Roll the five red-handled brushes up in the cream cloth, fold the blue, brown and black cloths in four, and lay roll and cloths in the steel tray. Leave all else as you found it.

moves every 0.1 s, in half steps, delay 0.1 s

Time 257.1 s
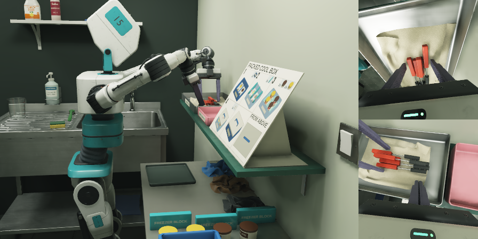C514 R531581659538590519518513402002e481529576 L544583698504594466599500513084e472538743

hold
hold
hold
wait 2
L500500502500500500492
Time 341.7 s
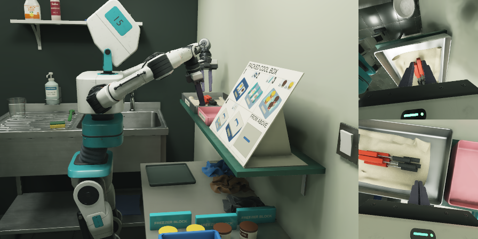C514 R532581659527596512515508401002e483528584 L542573720504595468600498506029e470536748

R502500502499500504500 L488496501510532498500
R502500500499502504500 L486496501510532498500
R502498500497502505500 L484498501510532500500
R502500502 L482498500510532500500
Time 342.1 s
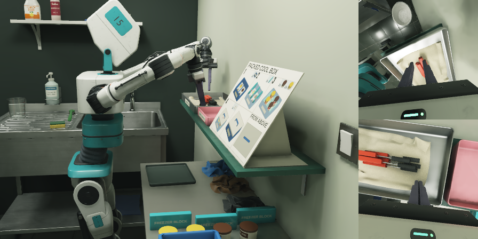C514 R533581659524597510514507401002e484528586 L540572720499597474598497482030e471535742

R502500502496500503500 L482498500510532498503
R502500500497500505500 L482498500510532498500
R502498500497500505500 L482498500508532498504
R502500500497500505500 L484498499508532500500
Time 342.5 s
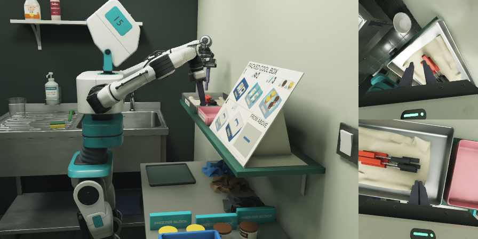C514 R533581659521598507514505401002e485528589 L536571720494598482591498458030e471534741

R502500500 L484500499508532498500
R502500500498500502500 L485502497507530494500
R500500502498500502500 L485502499505530493500
R500500502499500504500 L484504499503532495500e485492528
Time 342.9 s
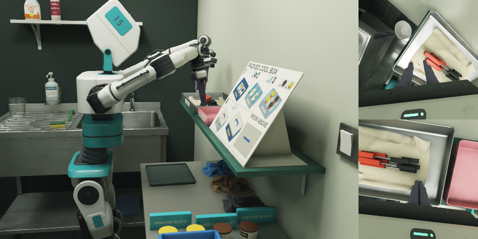C514 R534581659518598506514503401002e485528591 L532571720493599490578499438034e469533744

R502500500499502504500 L484506499503532495500
R502500500498502502500 L483508497503530493500
R500500500496500503500 L483510497503530493503
L484508499503530495500
